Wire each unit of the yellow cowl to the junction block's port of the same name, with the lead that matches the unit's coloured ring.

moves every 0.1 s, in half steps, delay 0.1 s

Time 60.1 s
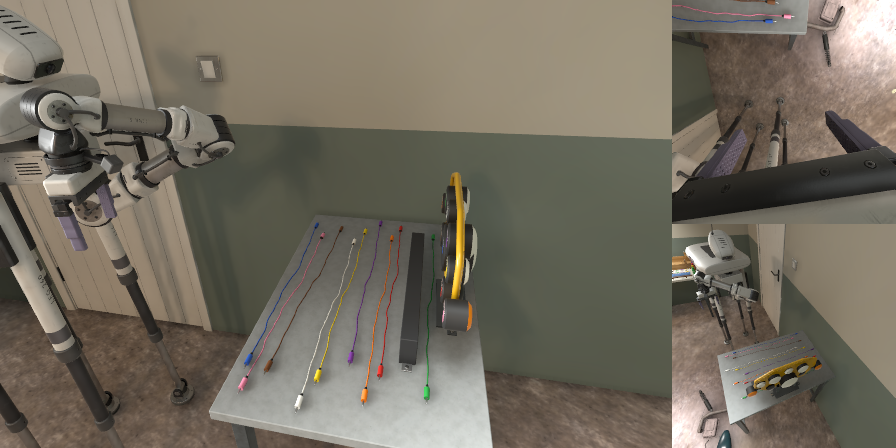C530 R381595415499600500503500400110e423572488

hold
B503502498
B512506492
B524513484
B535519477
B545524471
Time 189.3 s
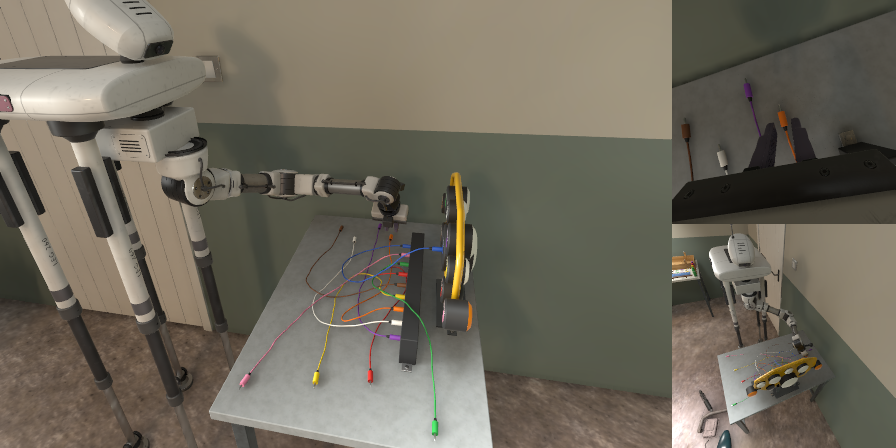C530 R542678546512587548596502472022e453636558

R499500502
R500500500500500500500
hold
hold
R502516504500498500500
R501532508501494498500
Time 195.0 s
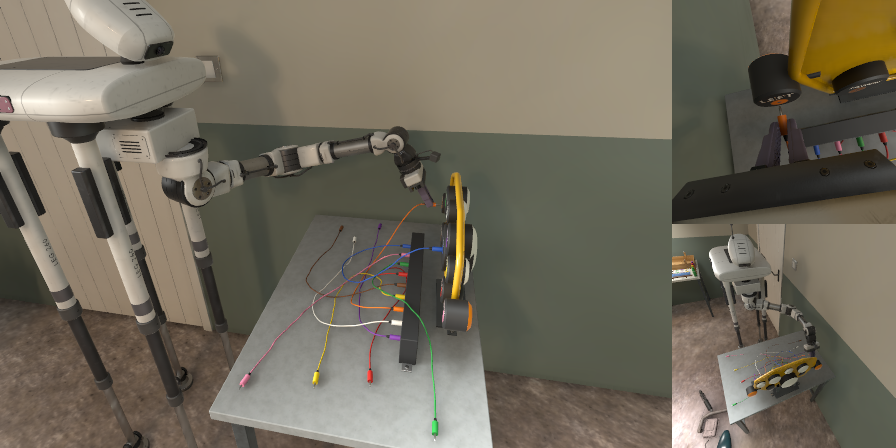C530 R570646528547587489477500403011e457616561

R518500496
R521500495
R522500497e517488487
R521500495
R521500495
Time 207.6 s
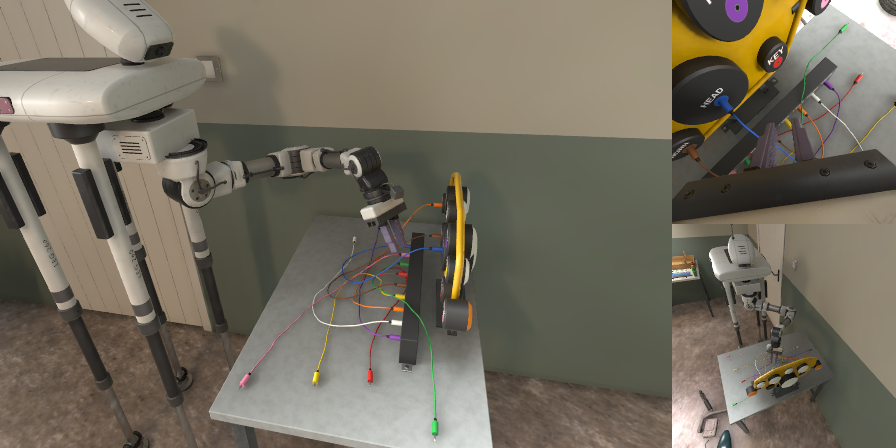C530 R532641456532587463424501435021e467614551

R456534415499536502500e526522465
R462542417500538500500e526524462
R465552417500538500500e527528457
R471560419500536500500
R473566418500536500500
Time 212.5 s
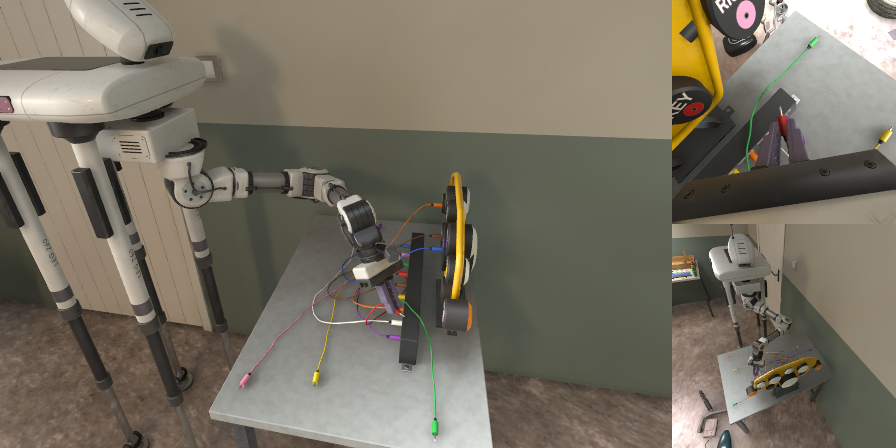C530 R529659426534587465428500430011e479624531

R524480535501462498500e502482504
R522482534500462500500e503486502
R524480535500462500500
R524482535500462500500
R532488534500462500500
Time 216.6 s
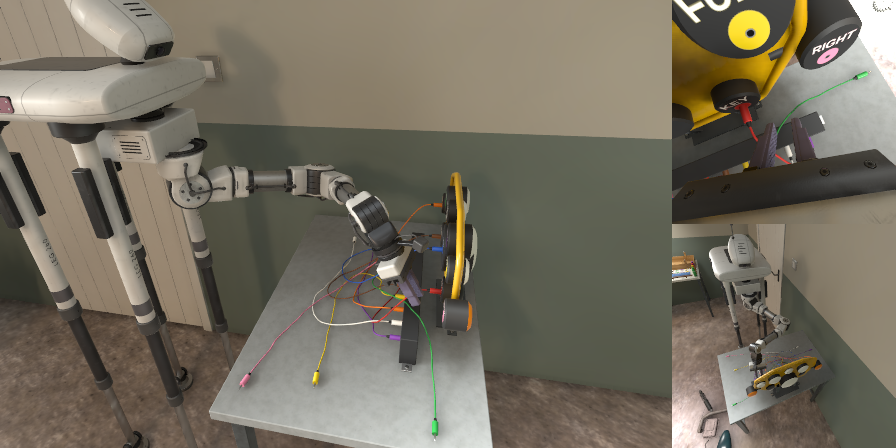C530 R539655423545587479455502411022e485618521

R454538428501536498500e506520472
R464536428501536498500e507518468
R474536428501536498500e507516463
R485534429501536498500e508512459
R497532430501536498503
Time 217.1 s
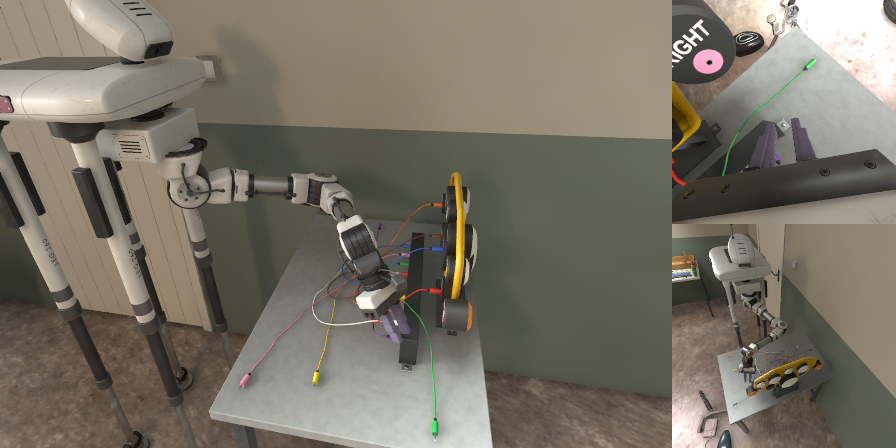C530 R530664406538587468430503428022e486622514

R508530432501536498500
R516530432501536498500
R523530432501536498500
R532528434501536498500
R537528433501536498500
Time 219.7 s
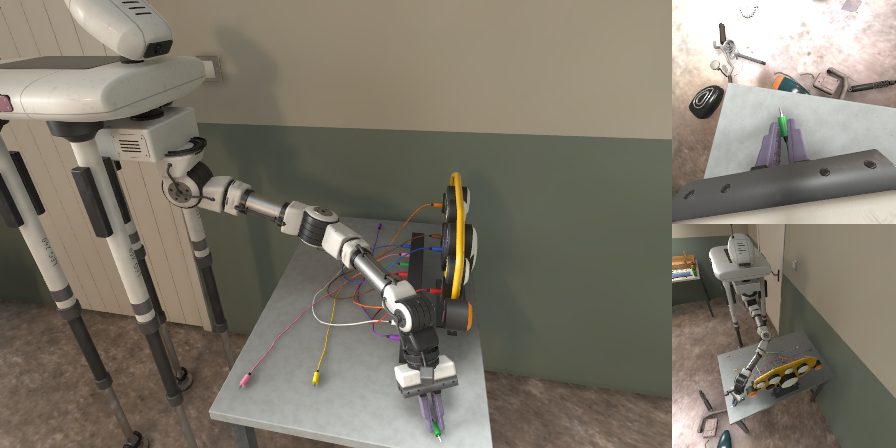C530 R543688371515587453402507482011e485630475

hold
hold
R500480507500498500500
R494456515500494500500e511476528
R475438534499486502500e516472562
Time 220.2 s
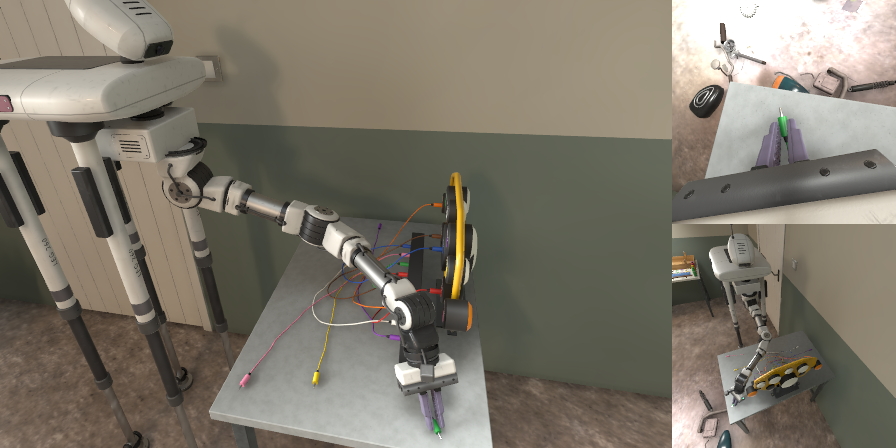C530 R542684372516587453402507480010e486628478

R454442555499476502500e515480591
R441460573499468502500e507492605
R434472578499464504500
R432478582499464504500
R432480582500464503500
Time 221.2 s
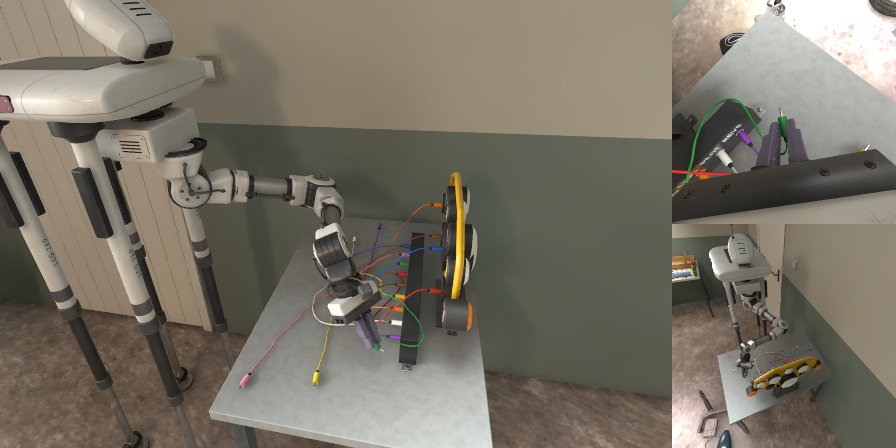C530 R513667414539586468432504427010e482626523

R484458603500468503500e470486570
R499454602499470502500e469484569
R513450600499474502500e467480568
R529450596500480503500e466478562
R539448591500484503500e467476555
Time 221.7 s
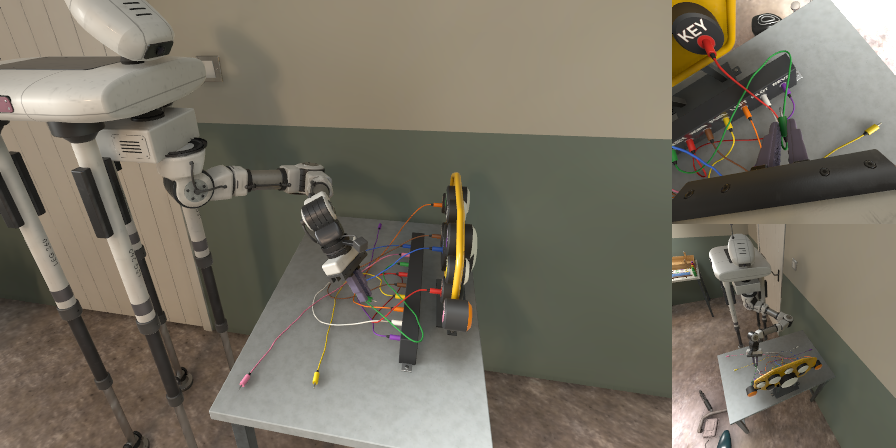C530 R514655440544587478452502413010e474622541

R549448586500486500500e470476547
R553448584500488500500e472476541
R555448583500488500500e475476537
R557448582500488500500e476474532
R555448580500488500500e477476528
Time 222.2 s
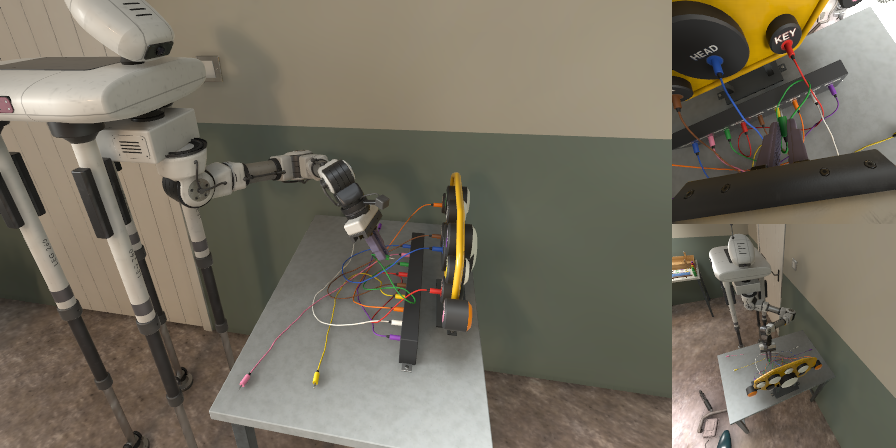C530 R527643460546587482461502408010e468617551

R555446580500490500500e479474525
R554450582500490500500e482476521
R555450580500488500500e487474518
R554448582500488500500e490472513
R555450580500488500500e492474507
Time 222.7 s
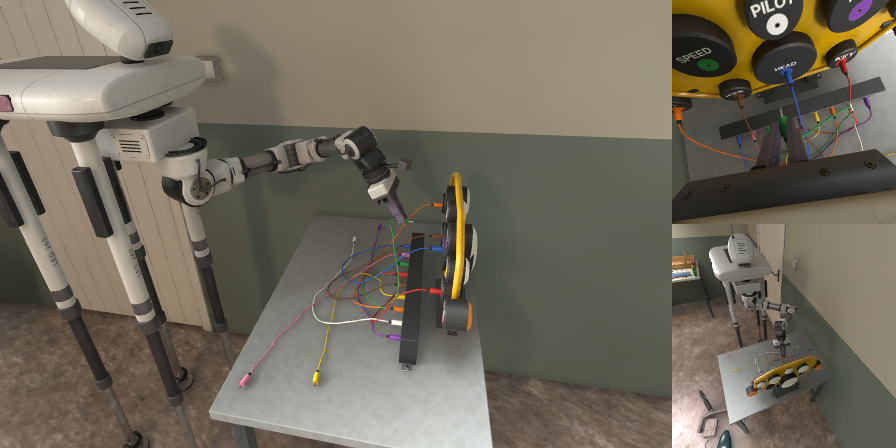C530 R541630481547587487470501404010e463610557

R562458571500490500500
R566476556500492500500
R560502530
R547514507
R527516497501498498500
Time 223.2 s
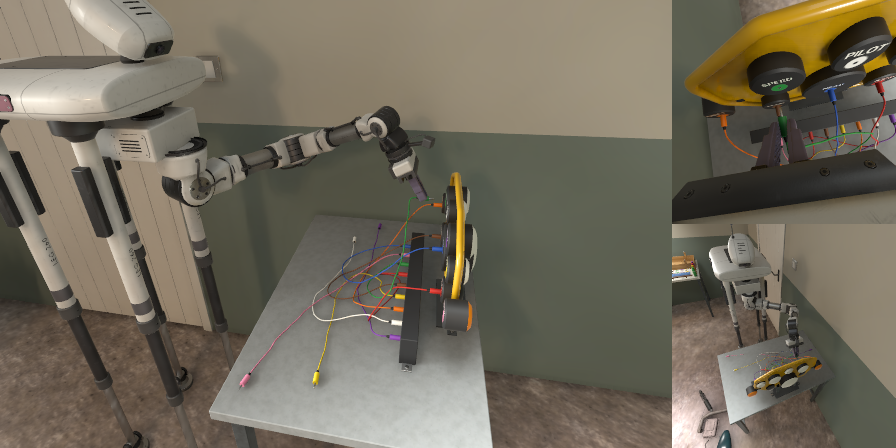C530 R558624494547588489477501403010e465606554

hold
R503502500
hold
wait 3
R506496492
R512494487498500499500
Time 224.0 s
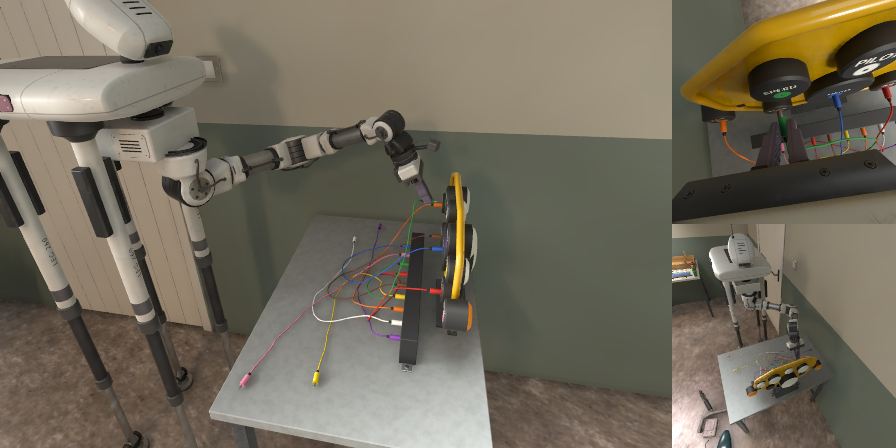C530 R559625494548587490477501403010e466607554

R515496486
R513500492e509490492
R515500496
R518498496
R519500494
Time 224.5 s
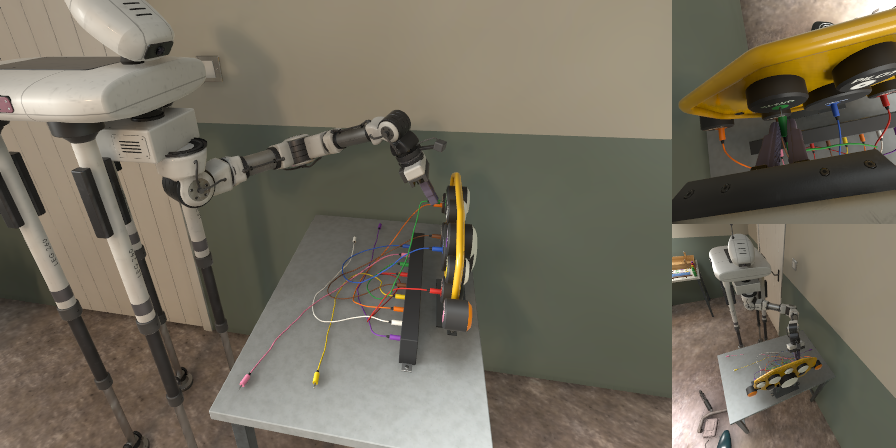C530 R564624491548587489477500403011e469605550

R522500494
R521500495
R521500495
hold
hold
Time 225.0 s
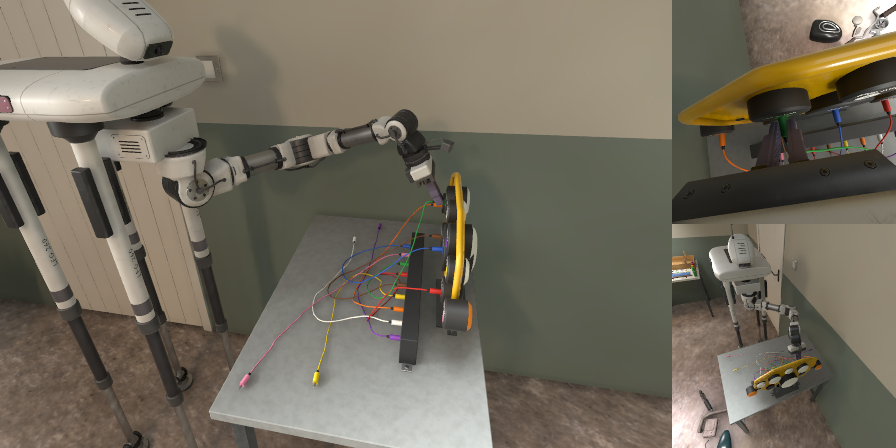C530 R566624491546588489477500403011e471604548

R506498499498500496510
R500498500498500496511
R498498499
hold
hold
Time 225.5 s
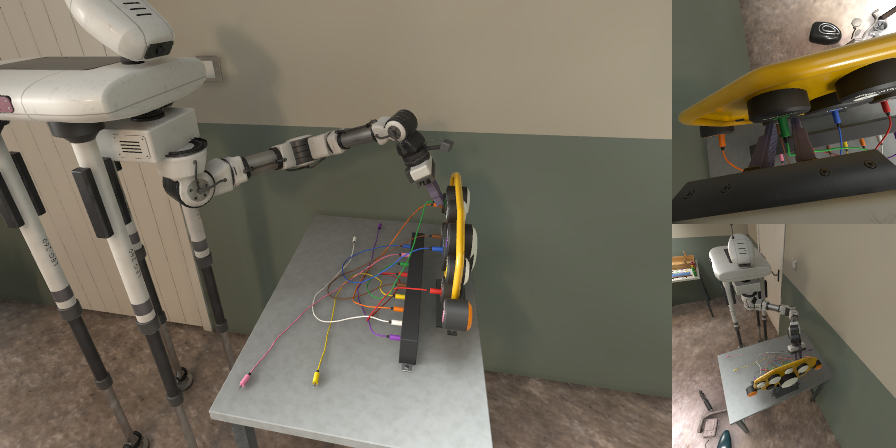C530 R566624490547587489477500403021e471605548

R498498503
R486480509500496500500
R471466519500492500500
R461480539500480500500e473486530
R463512557500468500500
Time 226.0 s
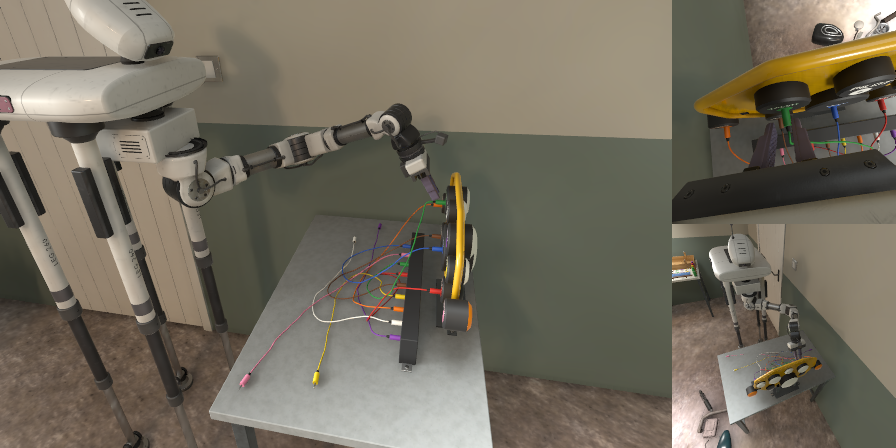C530 R562619493548587491481500402021e469603550

R466532567500460500500
R468538566500460500500
R468542566502460501500
R468542566502460501500
R468542566500460500500e464516528
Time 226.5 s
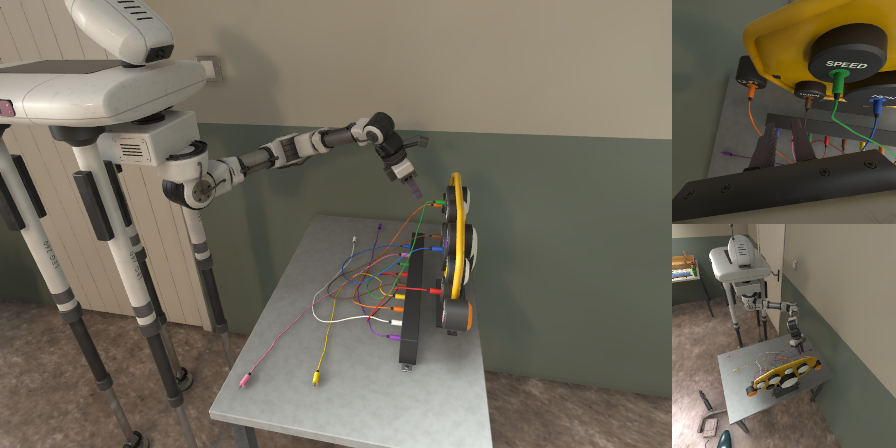C530 R553628511549587509517501401021e460607560

R470544567499462502500e467516525
R471546566499462502500e470518520
R471552566502460501500e473526517
R474550565502460501500e474524515
R474554565500460500500e476526512
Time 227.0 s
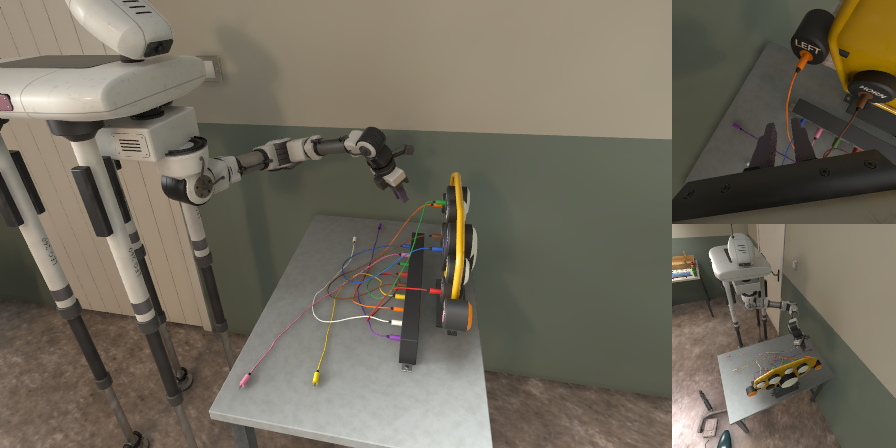C530 R546640528542587526550501414021e452612566

R477556565500460500500e477528511
R478558563500462500500e481528509
R480562565502462501500e482530507
R481564566500460500500e485530504
R481564566500460500500
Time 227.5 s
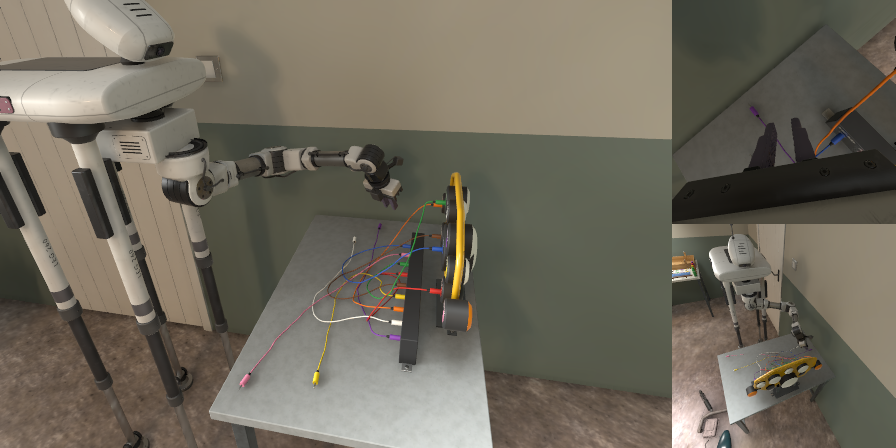C530 R540655545531587539577501437021e446619568

R480566565500460500500
R481566563500462500500
R482566561500462500500
R484558555500466500500e496522495
R487546545502472501500
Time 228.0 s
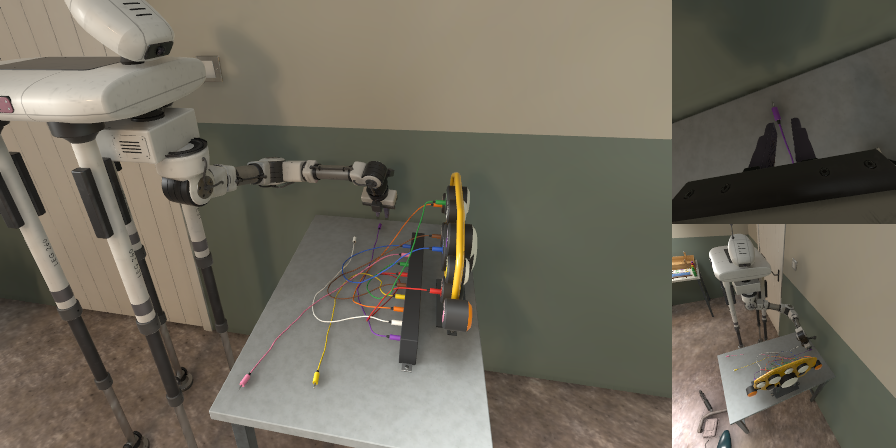C530 R536673562515587547595501468021e443629568

R491526526500484500500
R497512508500494500500
R500500503
hold
hold
R500500500
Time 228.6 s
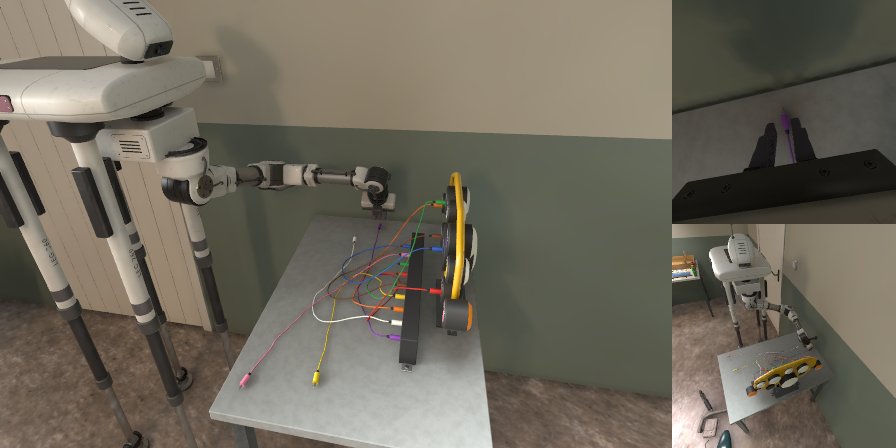C530 R534678567510587549597501478021e442631567

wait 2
R500516503
R501534508
R501542508500502500500
R500538507500502500496
R500532503e498508499
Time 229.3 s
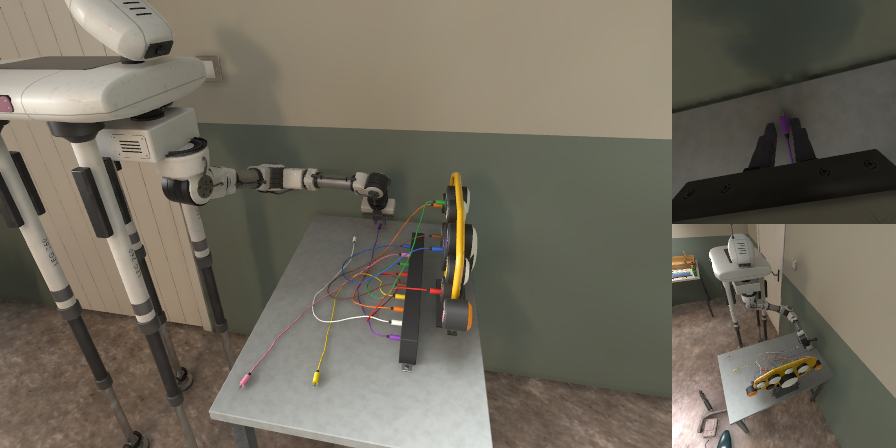C530 R534685568511587549597501477021e441635566

R500528500
R502516501
R500506500
R500506500499500502482
hold
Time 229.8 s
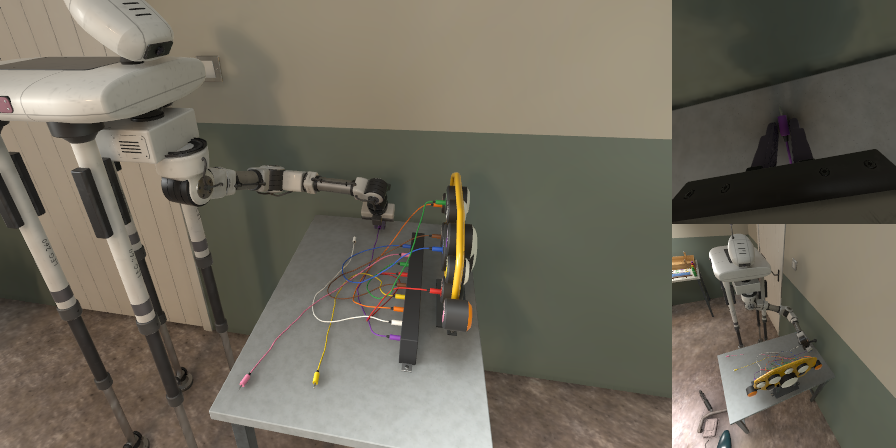C530 R534688568511587549597501477012e441635566

R500506500500500500500
hold
hold
hold
R499478494
R498450486500504500500
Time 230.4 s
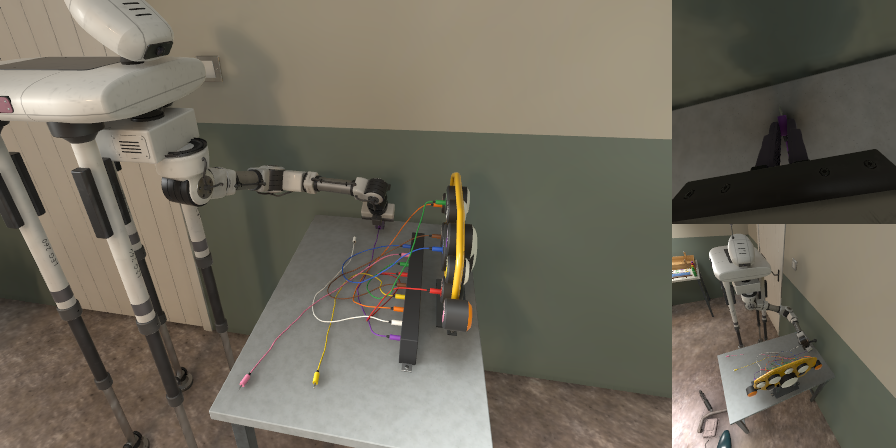C530 R534688568511587549597501477011e441635566

R493426465500512500500e496470512
R487420440500522500500e495466514
R484426421500530500500e493470512
R483434413500534500500e497476510
R482438407499534502500e502478507
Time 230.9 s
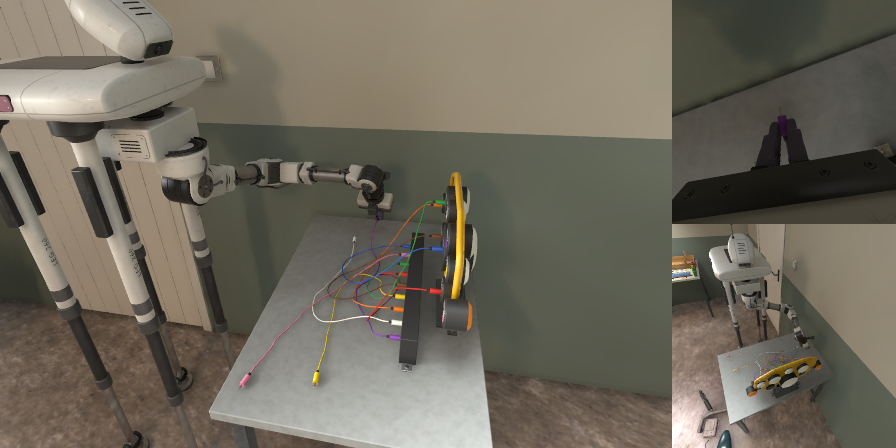C530 R532671557518587547593501463011e440629569

R481438404499536502500e508458506
R481438404500536500500e510442507
R480440406500536500500e512428507
R480442406499536502500e516428502
R483440405499538502500e522444494
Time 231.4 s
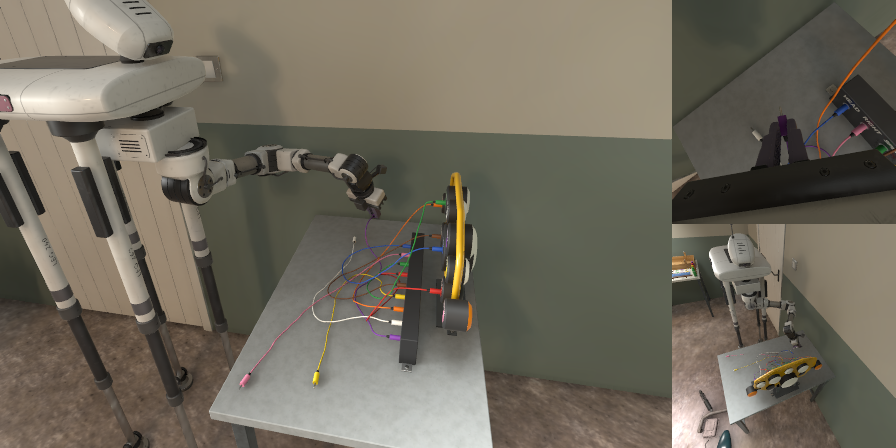C530 R526655532532587539576501435011e442617571

R485440402500538500500
R489442400500538500500
R498444399500538500500
R505448396499538502500
R510452396499538502500e542426467
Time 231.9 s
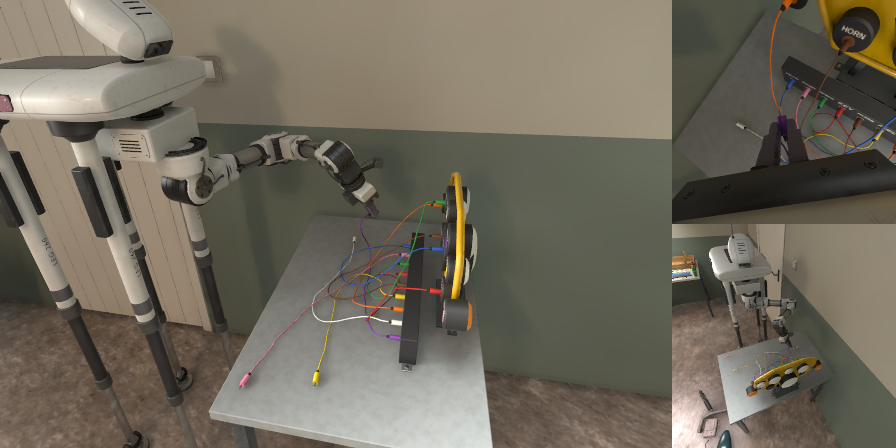C530 R523638504543587525547502412011e453606565

R517456396500538500500e543424462
R525460396498538499500e549456454
R533464395498538499500e556482447
R539470394498538499500e556486442
R541470394500538500500e554488438
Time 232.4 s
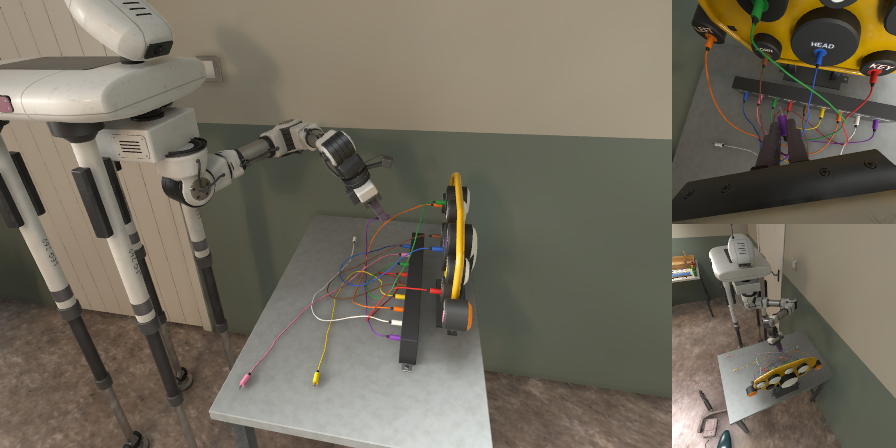C530 R528629480548587510518501402011e464595555

R543470395500538500500e550488435
R545472399498536499500e549490434
R549482410498532499500e546508435
R552496424498526499500e541520438
R552512449500516500500e527520453
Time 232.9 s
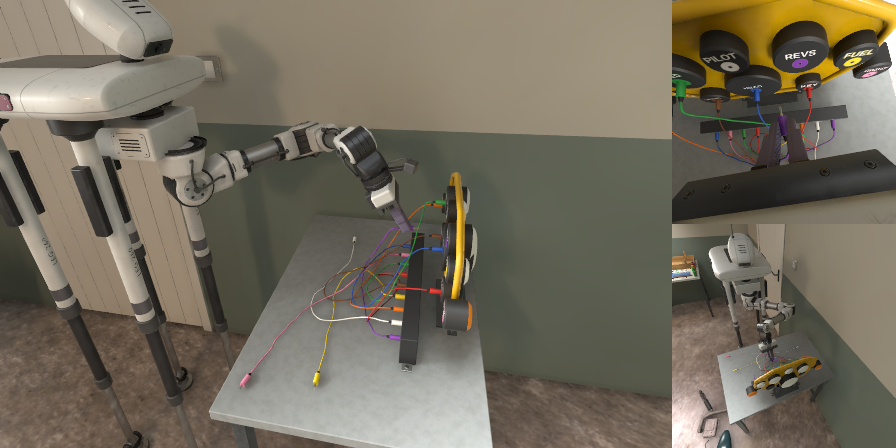C530 R540622451548588492482501402011e479594535

R545518473
R526514492
R511506498
hold
hold
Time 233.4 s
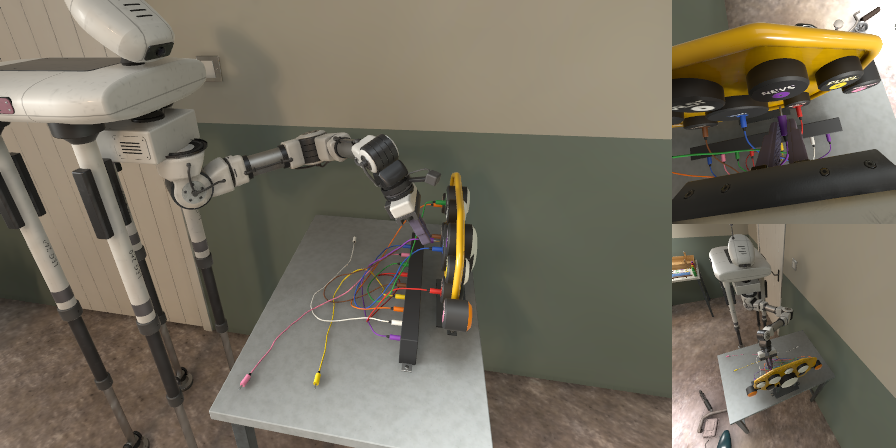C530 R548625445547587490478501403011e481596530

hold
hold
hold
R506496495498500499500
R510494490500500497500
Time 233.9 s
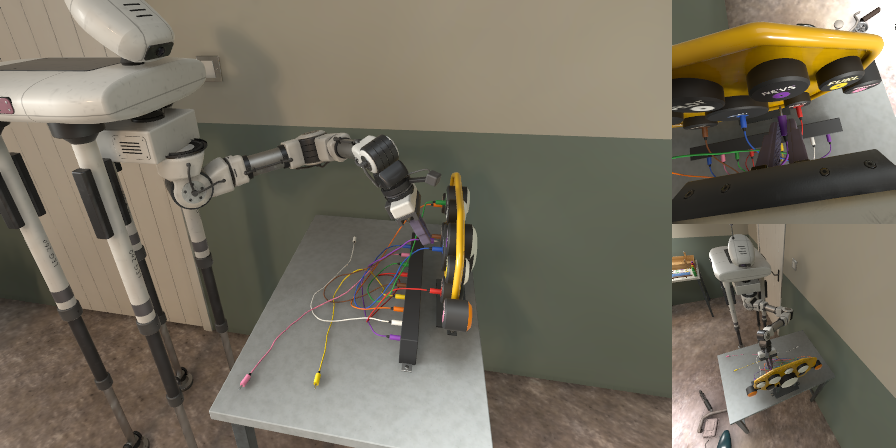C530 R548625445547587490478501402011e481596530

R513496490
R513500492
R515500494
R516500495
R521500495
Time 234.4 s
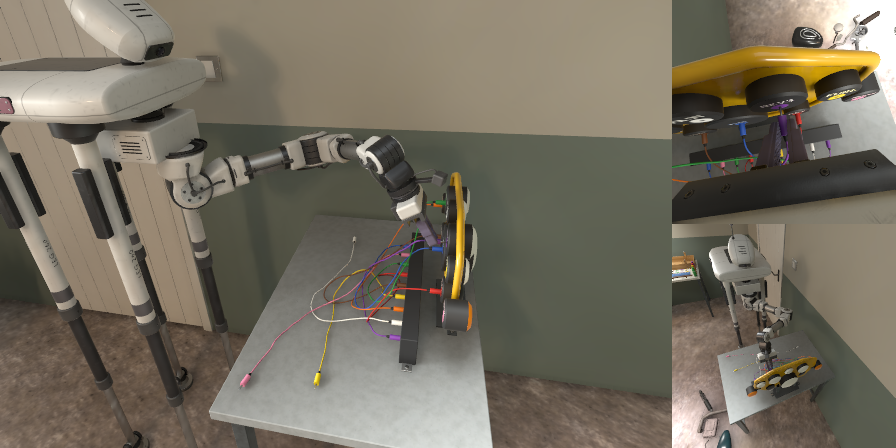C530 R552624443548587490478501402011e483596527

R524498495
R521498495
R521498495
R521500495
hold
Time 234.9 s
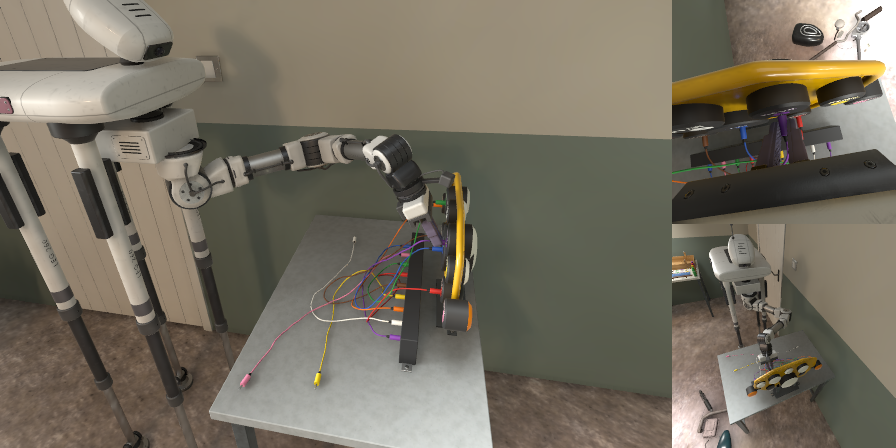C530 R554624442546588491478501402011e484596524

hold
hold
R506498499498502496510
R500498500498502496511
R500498500498500496500
hold
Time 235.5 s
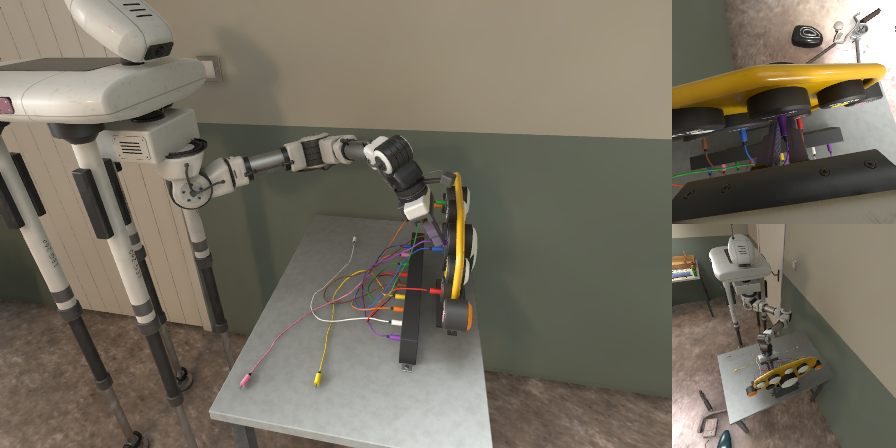C530 R555624442548587490477501403022e484596525

hold
R496498499e498492503
R483480500500502500500e496484509
R467466501500506500500e492480514
R444480491500518500500
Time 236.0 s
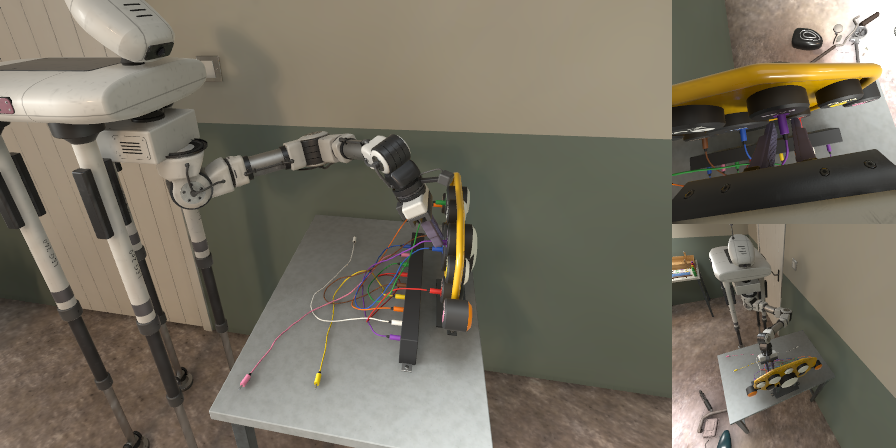C530 R554623442548587489477501403022e483595526

R425510477500530500500
R419526468500536500500
R419536468500536500500e490528527
R421540469500536500500e489528524
R421542469499538502500e490532520
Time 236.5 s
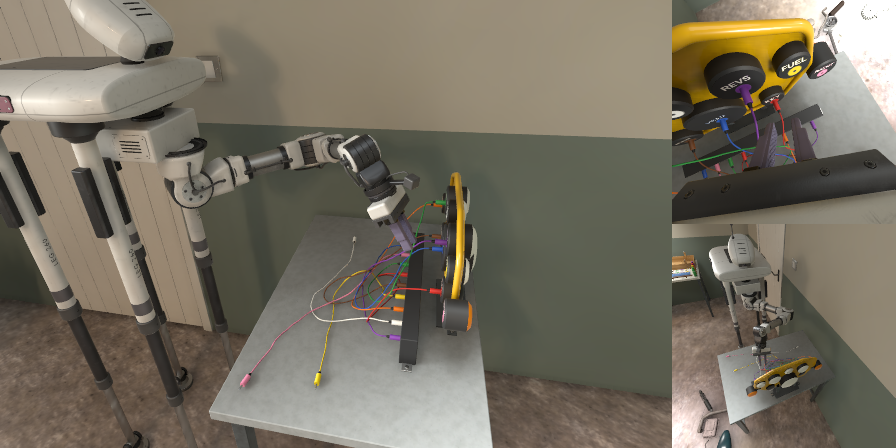C530 R535624437544587478454501411022e480598533

R421542469500538503500e494536515
R421538469500538500500e494532511
R419540468500538500500e496532509
R419546468500538500500e495536506
R421542469500536500500e496532502
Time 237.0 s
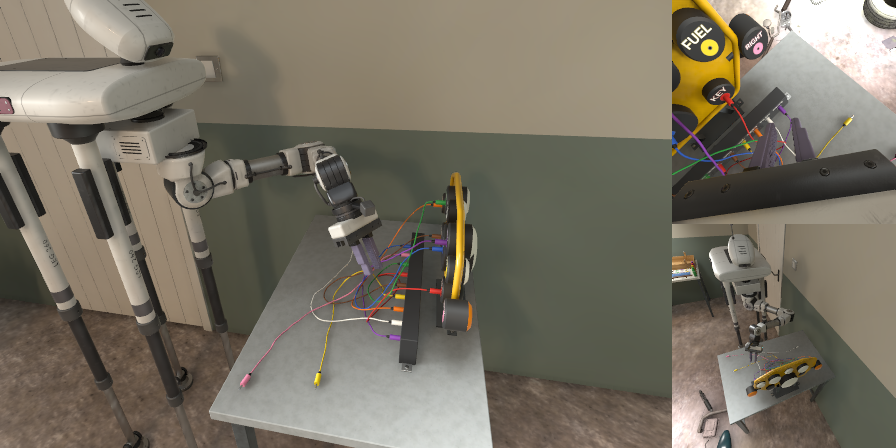C530 R514635429534587464427501432022e478607537

R420542471499536502500e497530500
R420546471500536503500e498534499
R420546471502538501500e500534493
R418544469500538500500e500528490
R417550471500538500500e501532488
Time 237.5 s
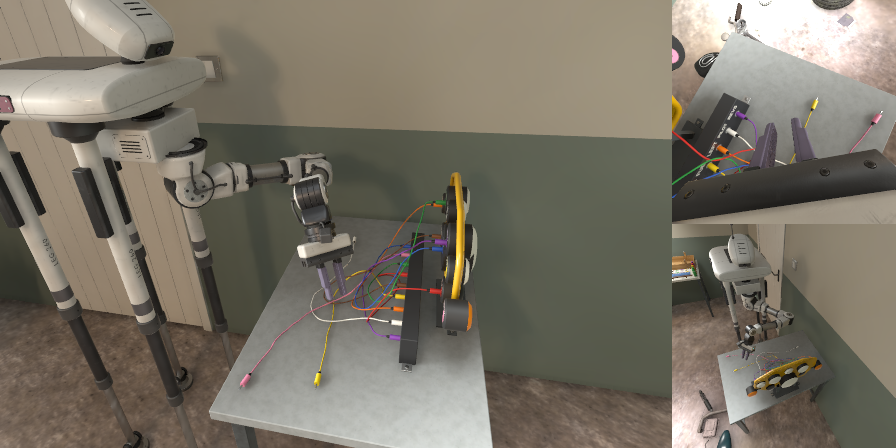C530 R491648421518587454407500463022e478617536

R420548471500536500500e504530485
R420548471500536500500e504530481
R420548471499538502500e507530478
R419550472499538502500e506528475
R420552473500536500500
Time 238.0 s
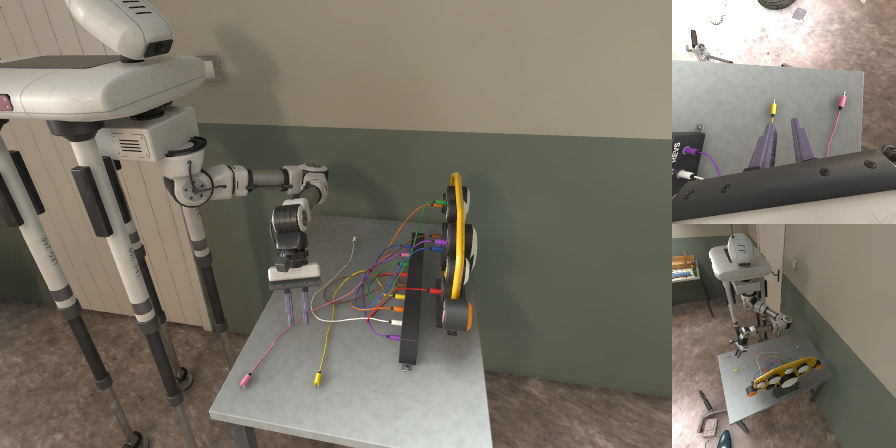C530 R470661413501587450400500497022e479625531

R419550472500536500500
R417552474500538500500
R422550474502536501500
R431544479500532500500
R441534482500526500500
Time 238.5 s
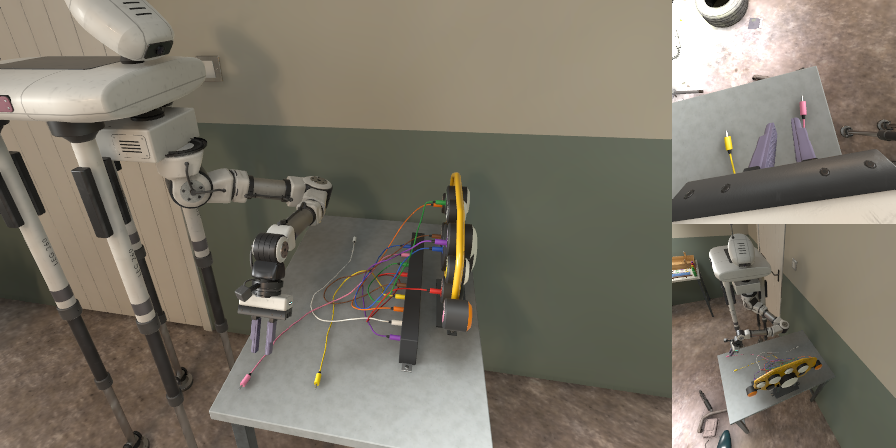C530 R450673407486587453404499527022e481630523

R466520489500516500500
R488508496
hold
hold
R500500500
